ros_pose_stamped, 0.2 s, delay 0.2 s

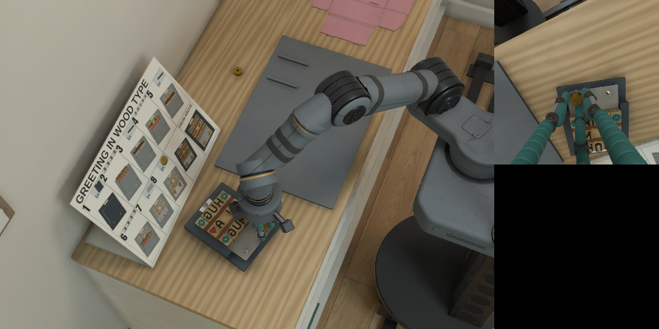R 475 296 36, 0 0 -100, -34 94 0, 29. Base. Camera 142 884 1644, 24 -40 -88, -91 -41 -6
pose: {position: {x: 0.4750, y: 0.2963, z: 0.0356}, orientation: {x: 0.172, y: -0.985, z: 0.000, w: 0.000}}
gripper: {position: 0.0294}
base: {forward: 0.0000, left: 0.0000, turn_left: 0.000}

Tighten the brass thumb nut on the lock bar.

pose: {position: {x: 0.4751, y: 0.2959, z: 0.0358}, orientation: {x: 0.604, y: -0.797, z: -0.001, w: 0.000}}
base: {forward: 0.0000, left: 0.0001, turn_left: 0.000}
